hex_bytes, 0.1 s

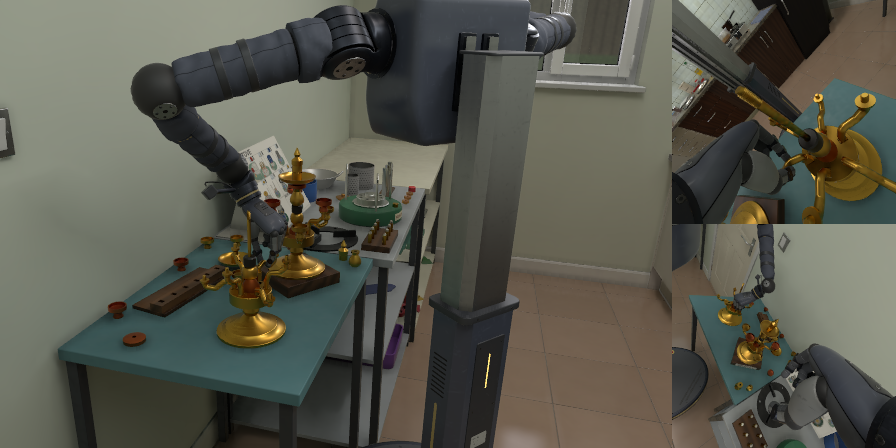R 182 167 1543, 0 100 0, -96 0 -28, 25, tips 15 19 124, 15 74 125, 6 44 74, -10 40 66, -21 40 59. L -147 502 1177, -4 100 6, -89 -7 45, 0, tips 16 -36 124, 17 -58 125, 7 -45 63, -10 -43 56, -22 -42 51. Base. Camera 656, 1 33 94, 100 -3 0

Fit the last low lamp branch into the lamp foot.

800800800800800800BF58008008008008008008008008008008008008008008007FB80D81581A7F47FFFFF800800800800800800800800800800800800800800800800800800
